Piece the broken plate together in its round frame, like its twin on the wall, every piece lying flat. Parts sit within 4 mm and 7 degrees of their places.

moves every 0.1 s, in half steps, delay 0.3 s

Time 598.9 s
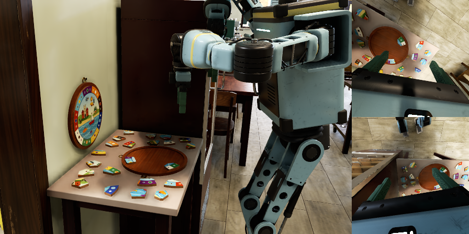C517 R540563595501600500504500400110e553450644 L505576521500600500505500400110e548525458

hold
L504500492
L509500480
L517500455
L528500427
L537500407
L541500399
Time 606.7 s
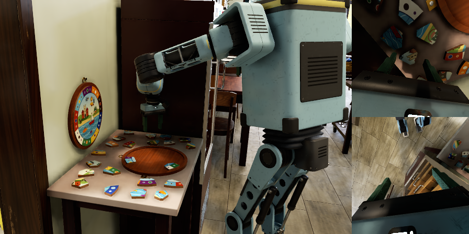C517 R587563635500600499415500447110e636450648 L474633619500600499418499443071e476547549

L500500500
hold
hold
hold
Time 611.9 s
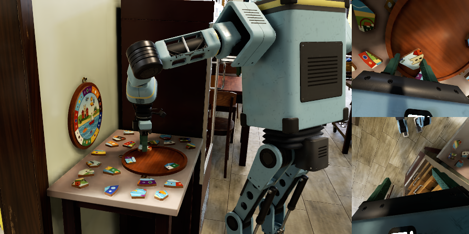C517 R587563635500600499415500447110e636450648 L468634560499600500536501407053e475530501

L499506477500482500500
L499504493498494501500
L499502498498498501500
hold
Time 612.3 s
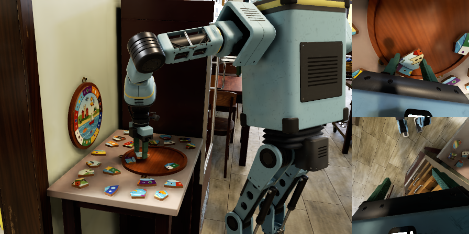C517 R587563635500600499415500447110e636450648 L467635550500600500560500420053e477526497

L500500500
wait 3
L500502500
L499504496502500499500
L499506496
L500508497
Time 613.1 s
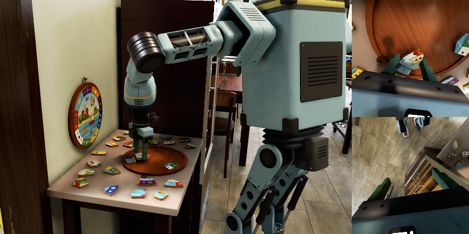C517 R587563635500600499415500447110e636450648 L467636549499600499561500421053e477526497

L500508500
L500506500
L500506500
L500508500
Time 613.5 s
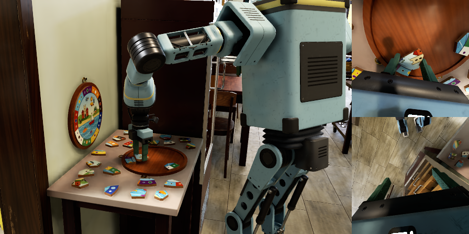C517 R587563635500600499415500447110e636450648 L466638549500600500561500421053e477527497

L500508500
L497508500
L497506500
hold
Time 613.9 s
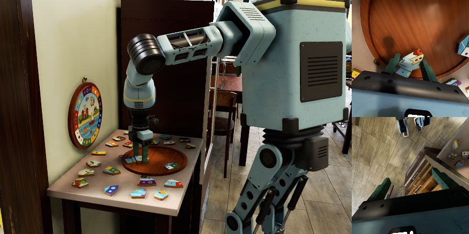C517 R587563635500600499415500447110e636450648 L466639549500600500561500421053e477528497

hold
L500502500
hold
hold
L500502500500500500510
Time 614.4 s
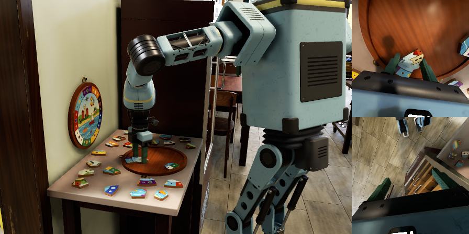C517 R588563635500600499415500447110e636450648 L466640549500600500561500421053e477529498

hold
L501494502
L501482502
L495472494
L487468477500498500500
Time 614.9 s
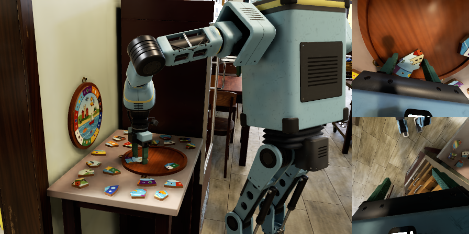C517 R587563635500600499415500447110e636450648 L466640549500600500561500421063e477528498

L475474454500496500500
L457488426500494500500
L441498409500494500500
L431500404500494500500
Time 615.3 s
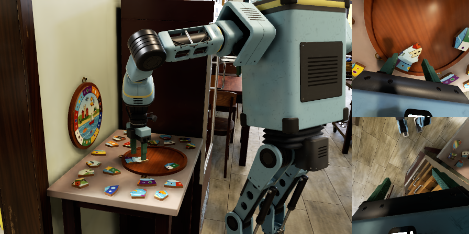C517 R588563635500600499415500447110e636450648 L463634544500600500562500422063e478522493

L424500405500494500500
L417502408500494500500
L412502415500494500500
L407502419500494500500
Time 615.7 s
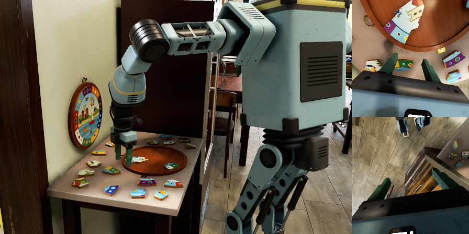C517 R587563635500600499415500447110e636450648 L451633526500600500566500425063e479517490

L412504430500494500500
L426512447500494500500
L446514466
L470510483498498501500
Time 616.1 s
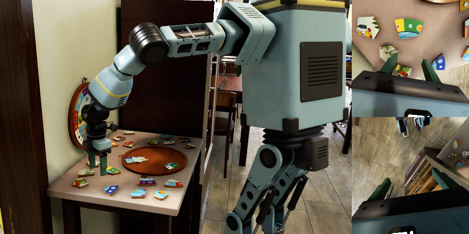C517 R588563635500600499415500447110e636450648 L431634507500600500569500428063e479520491

L485506491
hold
hold
hold
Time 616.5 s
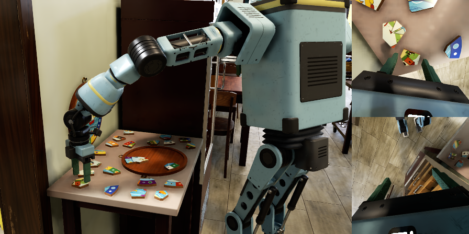C517 R587563635500600499415500447110e636450648 L420636501500600500571500430063e478530496

hold
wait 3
L499514498
L496526495
L497524497
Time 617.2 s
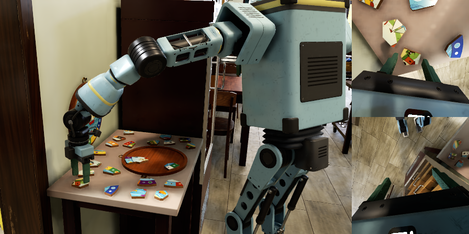C517 R587563635500600499415500447110e636450648 L420636500500600500571500430063e478530496

L499514498
L500506500
L500504500500500500488
hold
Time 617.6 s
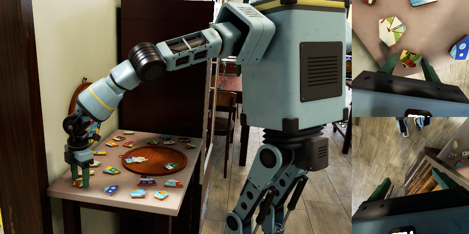C517 R587563635500600499415500447110e636450648 L420641500500600500571500430063e478535499

hold
hold
L500498500
L500488500
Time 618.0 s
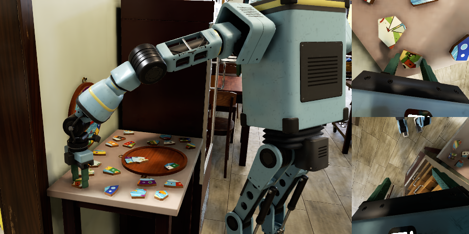C517 R587563635500600499415500447110e636450648 L420641500500600500571500430053e478535499

L501478502500502500500
L507470515500514500500
L513468531500528500500
L527480558500552500500
L543494581500574500500
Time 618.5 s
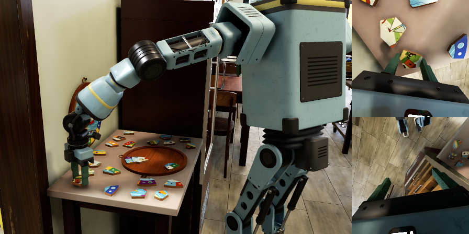C517 R587563635500600499415500447110e636450648 L420637501500600500568500427053e477530497

L555500589500582500500
L564498584502584499500
L572498575502584499500
L579498567500584500500
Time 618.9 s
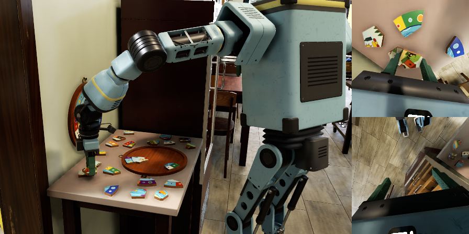C517 R587563635500600499415500447110e636450648 L429634517499600499524500403053e478524494

L587500558500582500500
L592500549500582500500
L599500538500582500500
L602502530499580498500
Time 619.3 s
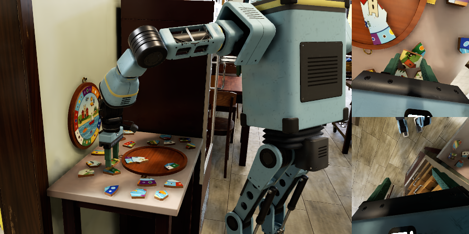C517 R587563635500600499415500447110e636450648 L447634532499600500460499408053e478521493

L592504517499576498500
L573506510502566499500
L545508504502544499500
L525508502500524500500
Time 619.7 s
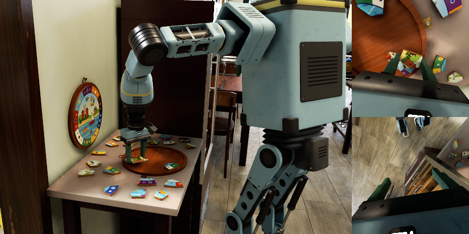C517 R588563635500600499415500447110e636450648 L466635538499600499418499442053e479520492

L511504501
hold
hold
hold
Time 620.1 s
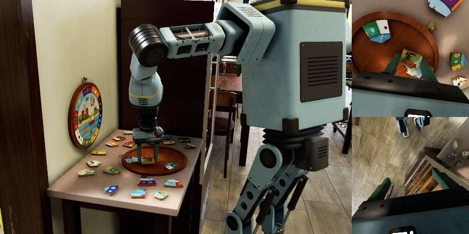C517 R587563635500600499415500447110e636450648 L475636539499600500405499469053e479521492

hold
hold
L500500500500502500500
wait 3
L500502497
